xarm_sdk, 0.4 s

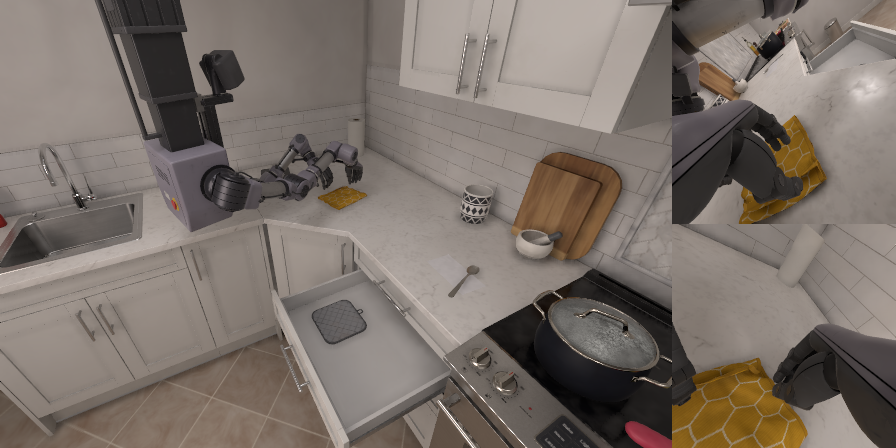R 742 -22 363, 2 7 -100, 87 50 5, 0, tips 15 40 124, 21 54 125, 5 54 125, -11 55 122, -30 56 109. L 598 40 366, 11 -14 -98, -1 99 -15, 45, tips 15 -17 125, 23 -78 126, 5 -78 125, -13 -75 122, -34 -76 109. Base. Camera -299 -1103 1052, 55 64 -53, 75 -67 -3
right.set_servo_cartesian([742.0, -21.6, 362.6, 177.2, -2.8, 120.0])
right.set_gripper_position(0)
right.move_thumb(15.0, 39.6, 124.3)
right.move_index(21.1, 54.4, 125.5)
right.move_middle(5.0, 53.9, 125.3)
right.move_ring(-11.4, 54.6, 121.8)
right.move_little(-30.0, 56.1, 109.1)
left.set_servo_cartesian([598.2, 40.3, 365.5, -171.6, 6.0, -178.8])
left.set_gripper_position(402)
left.move_thumb(15.1, -17.3, 124.5)
left.move_index(23.2, -77.6, 125.5)
left.move_middle(5.0, -77.8, 125.4)
left.move_ring(-13.3, -75.4, 121.8)
left.move_little(-34.2, -76.2, 109.4)
base.move(0.0, 0.0, 0.0)

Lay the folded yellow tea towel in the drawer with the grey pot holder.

right.set_servo_cartesian([743.7, -19.0, 366.6, 176.5, -3.6, 120.2])
right.set_gripper_position(251)
right.move_thumb(15.0, 24.2, 124.3)
right.move_index(22.5, 69.5, 125.4)
right.move_middle(5.0, 69.7, 125.2)
right.move_ring(-12.8, 68.5, 121.7)
right.move_little(-32.8, 68.6, 109.1)
left.set_servo_cartesian([586.5, 24.3, 366.9, -169.6, 6.5, -178.4])
left.set_gripper_position(351)
left.move_thumb(15.1, -19.4, 124.1)
left.move_index(23.3, -73.9, 125.5)
left.move_middle(5.0, -75.3, 125.4)
left.move_ring(-13.7, -75.0, 121.7)
left.move_little(-33.9, -76.1, 109.4)
base.move(0.1, 0.1, 0.0)
